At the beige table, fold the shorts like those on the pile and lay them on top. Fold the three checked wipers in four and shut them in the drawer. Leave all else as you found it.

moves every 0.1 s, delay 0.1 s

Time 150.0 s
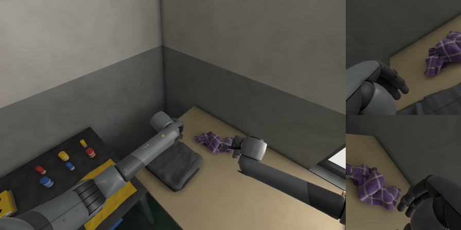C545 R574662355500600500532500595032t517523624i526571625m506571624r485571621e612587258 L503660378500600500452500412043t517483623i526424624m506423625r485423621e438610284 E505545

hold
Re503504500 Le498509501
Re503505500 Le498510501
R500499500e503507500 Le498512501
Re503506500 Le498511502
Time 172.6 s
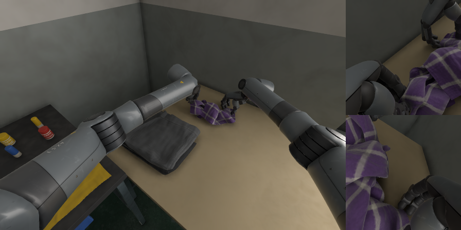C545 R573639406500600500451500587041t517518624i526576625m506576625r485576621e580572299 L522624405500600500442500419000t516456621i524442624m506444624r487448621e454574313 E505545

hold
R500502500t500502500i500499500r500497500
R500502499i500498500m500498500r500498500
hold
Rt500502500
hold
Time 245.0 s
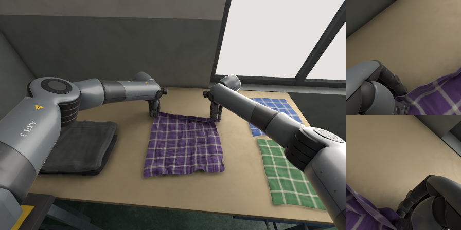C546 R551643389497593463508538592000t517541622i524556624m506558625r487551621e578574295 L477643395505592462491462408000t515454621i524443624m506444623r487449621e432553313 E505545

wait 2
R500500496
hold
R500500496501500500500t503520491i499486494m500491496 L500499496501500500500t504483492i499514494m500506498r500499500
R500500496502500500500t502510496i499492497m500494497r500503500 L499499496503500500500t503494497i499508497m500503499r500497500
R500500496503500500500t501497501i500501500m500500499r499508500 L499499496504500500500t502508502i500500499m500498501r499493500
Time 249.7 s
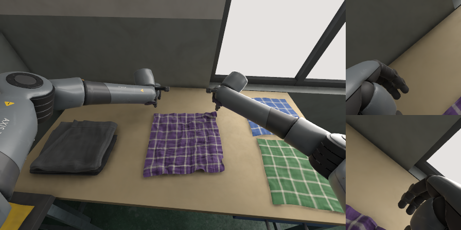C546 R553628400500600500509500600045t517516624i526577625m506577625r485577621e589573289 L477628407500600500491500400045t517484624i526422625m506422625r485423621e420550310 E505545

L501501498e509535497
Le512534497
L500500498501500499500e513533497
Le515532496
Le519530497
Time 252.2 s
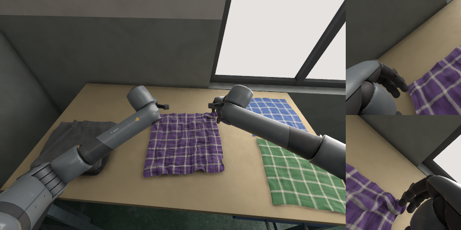C546 R550629380500600500501500600053t516512624i527581624m506582625r484582621e602575278 L475629379500600501499501400053t517488624i527419625m506418625r484419621e414598286 E505545

R496504478 L501504472499497500500
R497507478500498500500e502501497 L501507473
R496510478500498500500 L501510474500499500500
R496512479 L501512475500499500500
R495515479499498500500 L501514476500498500500
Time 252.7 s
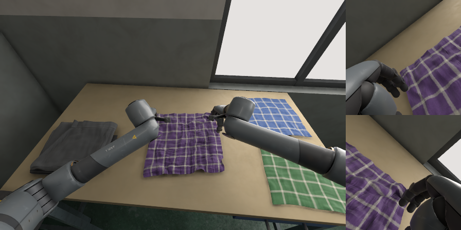C546 R548632369500600501497499600054t516512624i527582624m506582625r484582621e607575271 L475632365500600501503501400054t516488624i527418625m506418625r484418621e410603277 E505545

R496515482 L501515479
R498510488500499500500 L501510487
L501503495
hold
hold
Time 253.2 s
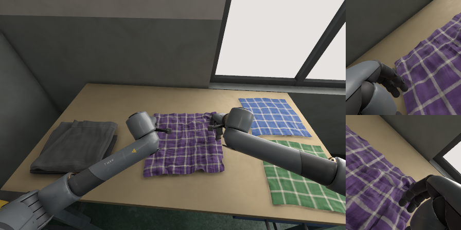C546 R546637363501600501495499600054t516512624i527582624m506582625r484582621e609578268 L475636358500600501505501400054t516488624i527418625m506418625r484418621e409606271 E505545

R500506498 L501506498e504498508
R500511497 L502512498
R501514496 L502514498
R501513496 L503514499
R501514496 L502514499
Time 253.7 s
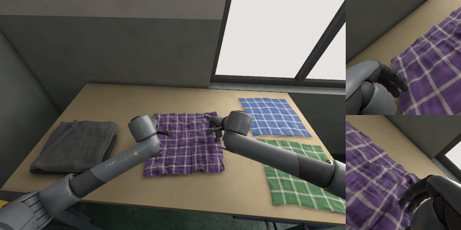C546 R547641362501600500495500600054t516512624i527582624m506582625r484582621e608580267 L476641358500600500505500400054t516488624i527418625m506418625r484418621e409606271 E505545

R501513497 L502513498
R500508497 L501508498
R500503498
hold
hold
hold
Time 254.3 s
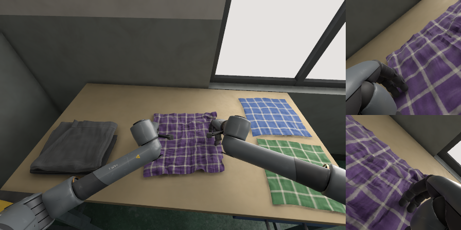C546 R547645361500600501495499600054t516512624i527582624m506582625r484582621e608582266 L477645358500600500505500400054t516488624i527418625m506418625r484418621e410607270 E505545

R501502499 L500501499
R501504499 L500502499
hold
Rm500501500
Rt501500500
hold
Rt501503500i500498500m500498500r500498500 Lt500498500i500502500m500502500r500502500
Rt501505500i500497500m500499500r501494500 Lt501495500r501506500
Rt501511499i500494500m500497500 Lt501490499i500504499m500503499
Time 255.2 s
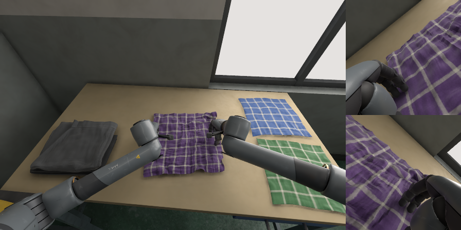C546 R547645362501600501495499600053t517512624i527581624m506581624r484581621e608582266 L477645358500600501505501400052t517487624i527419625m506418625r484419621e410607270 E505545

Rt501514499i499493500m500496500r500496500 Lt501488499i500506499m500503499r500504500
Rt501514498i499492499m500495499r500497500 Lt500490499i500506499m500504500r500503500
Ri499493499m500495499r500495500 Li500505500m500504500r500504500
Rt500503500m500496500r501494500 Lt500498500m500504500r500505500
Rt499500500i500498500r500496500 Li500502500m500503500r500505500
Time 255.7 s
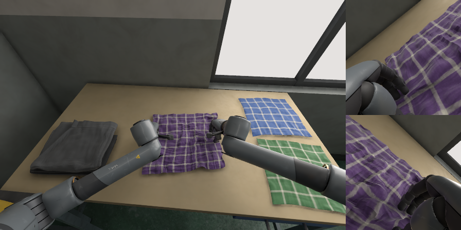C546 R547645362500600501495499600029t518528622i526572624m506575623r485573621e608582266 L477645358500600500505500400033t517474623i526427624m506424624r485427621e410607270 E505545

Rt499495501i500501501m500500501r500501500 Lt500501500
Ri500502501m500501501r500501500 Lt500499500i500502500m500502500r500503500
Rt499492502m500499501r500503500 Lt500500501
Rt500497501m500501501r500498500 Lt500496500i500503500m500503500
Rt500504500i500498500m500499500r500496500 Lt500491498i500506499m500504500r500501500
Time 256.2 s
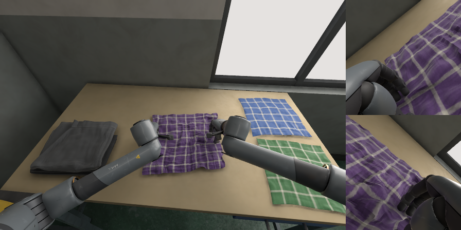C546 R547645362500600501495499600034t517522623i526572624m506573625r485572621e608582266 L477645358500600500505500400030t517474623i526429624m506427624r486432621e410607270 E505545

Rt501510498i500495499m500498499 Lt500493498m500504500r500502500
Rt501511498i500494499m500497499r500497500 Lt500498500i500502500r500503500
Rt501514496i499492498m500496499r500498500 Lt500499500i500501500m500502500r500503500
Rt501511497i499493499m500496499r500498500
Rt501515495i499491498m500494499r500498500 Lt501495499i500504500m500503500r500502500
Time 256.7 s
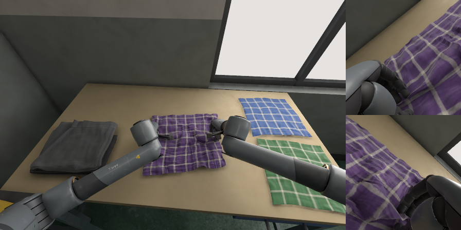C546 R547646362501600501495499600015t518536621i525565623m506570623r486567621e608582266 L477645358500600500505500400018t517468622i525434624m506432624r486435621e410607270 E505545

Rt501511497r500497500 Lt501494499i500505500
Rt501512496i499492498m500495499r500497500 Lt501488496i499508498m500505499r500502500
Rt502510497i499491498m500496500r500497500 Lt501487496i499508498m500505499r500503500
Rt502512495i499489497m500495499r500497500 Lt500492497m500504499r500503500
Rt503511496r500497500 Lt498512504i500497502m500501501r500500501
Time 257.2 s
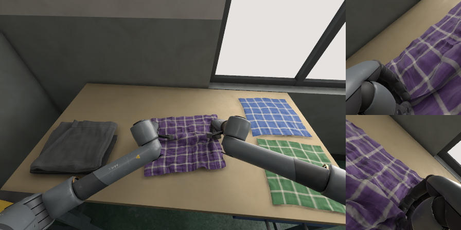C546 R547646362500600501495499600002t516544619i525561623m506563623r486563621e608582266 L477645358500600500505500400000t518456619i525441623m506438623r486438621e410607270 E505545

Rt503509497i499490497m500497500r500497500 Lt499506503i500499501m500499501r500502500
Rt503506498i499491498 Lt500497500i500503499m500501500r500503500
Rt504509497i499490497m500496499r500498500 Lt502485495i499508497m500504499r500504500
Rm500496499r500498500 Lt502487496
Rt504514494i499487495m500495498 Lt502485493i499509497m500505498r500502500
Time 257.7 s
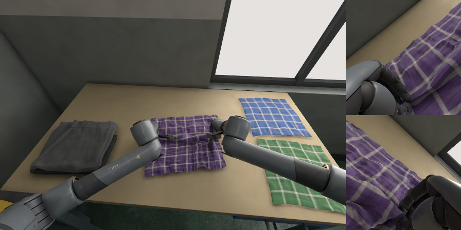C546 R547645362500600501495499600000t515544619i525560624m506561623r486559621e608582266 L477645358500600500505500400000t518457620i524443623m506441623r486442621e410607270 E505545

Rt504515493i499486495m500494498 Lt502485493i499510496
Rr500499500 Lt502483492i499512496m500505498r500501500
Rt505515493 Lr500501500
Ri499486495r500499500 Lt503483492
Rt505516493 Lt503482492i499513495r500501500
Rm500493498r500499500 Lm500505499r500501500
Li499514495r500501500
Ri499485495 Lt503482491r500501500
Lt503481491m500505498r500502500
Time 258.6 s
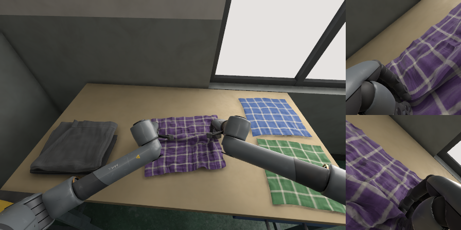C546 R547645362500600501495499600000t515544620i525560624m506561624r487556621e608582266 L477645358500600500505500400000t517456621i524442624m506444623r487445621e410607270 E505545

Rt505517492m500493497r500499500 Li499515494m500505498
Ri499485494
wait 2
R501496497 L500493499
R501489497 L500486499
R500483499m500493497 L500483499
R500482499e499491510 L500483499
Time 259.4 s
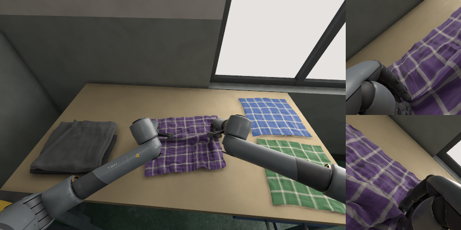C546 R547643361500600501495499600000t515544620i525559624m506561624r487556621e608581266 L477642358500600500505500400000t517456621i524442624m506444623r487447621e409607270 E505545

R501482499 L499483499
R501483498 L499483499
R500483499 L500483499e504493513
R500484499 L500484498e504493513
R501490499 L500490499
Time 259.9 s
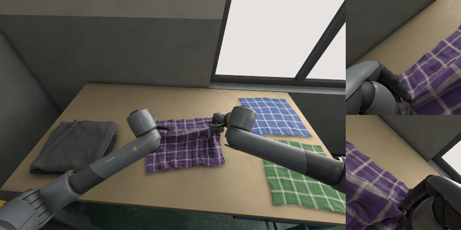C546 R547633361500600501495499600000t515544620i525559624m506561624r487556621e610576267 L477633358500600500505500400000t517456621i524442624m506444623r487447621e409605273 E505545

hold
hold
hold
hold
R500499498 L500499498
R500495498e494496507 L500494498e505492507
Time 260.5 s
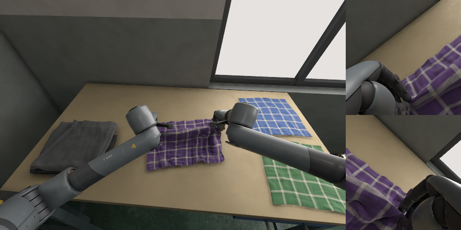C546 R547631361500600500495500600000t515544620i525559624m506561624r487556621e611575267 L477630358500600500505500400000t517456621i524442624m506444623r487447621e409605274 E505545

R500488499e494488507 L500488498e505485507
R500481499e494483507 L500481499e505479507
R500476498e495480507 L500476498e506477508
R500474498e495479507 L500474498e506477508
R501477498e495480507 L500478498e506478508
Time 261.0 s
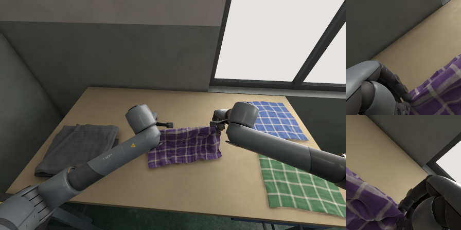C546 R547629361500600501495499600000t515544620i525559624m506561624r487556621e611575267 L477629358500600500505500400000t517456621i524442624m506444623r487447621e409606274 E505545

R501480498e495482507 L500481499e506478508
R500481499e494483507 L500481499e506478508
R500481499e494483507 L500480499e506478507
R500481498e494482507 L500480498e506478507
R501481498e494482507 L500481498e505478507
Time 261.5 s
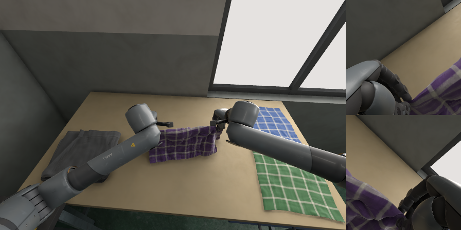C546 R547629361500600501495499600000t515544620i525559624m506561624r487556621e611575267 L477628358500600500505500400000t517456621i524442624m506444623r487447621e409605274 E505545

R501480498e494482507 L500481498e505478508
R501481498e494483507 L500481499e506478508
R500481499e494482508 L500480499e506478507
R500482499e493482508 L500481498e506478507
R500485498e493484507 L500486498e505479506
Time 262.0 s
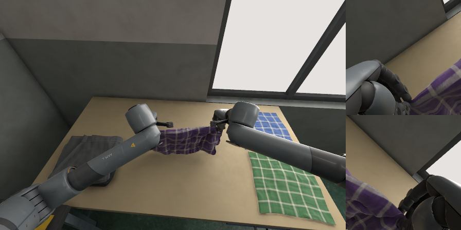C546 R547629361500600501495499600000t515544620i525559624m506561624r487556621e611575266 L477628358500600500505500400000t517456621i524442624m506444623r487447621e409605274 E505545

R500492498e493491507 L500493498e505485506
hold
hold
hold
hold
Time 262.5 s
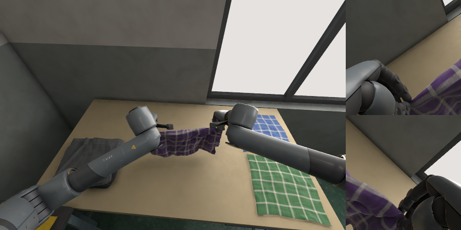C546 R547631361500600500495500600000t515544620i525559624m506561624r487556621e611575266 L477630357500600500505500400000t517456621i524442624m506444623r487447621e409605273 E505545

hold
hold
R508499499501501500500 L507499502
R516499500501502500500 L515499506501502500500
R520499501501503500500 L519499508502503500500
